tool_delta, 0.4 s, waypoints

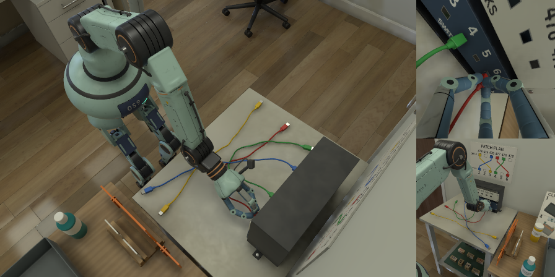R 89 945 313, 65 48 -60, -42 -43 -80, 4, tips 0 -14 145, 2 1 141, -12 7 145. Base. Camera 1016, -4 86 52, 100 5 0

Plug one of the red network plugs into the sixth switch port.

R507504514500500500503t499523486i491496494m524478478
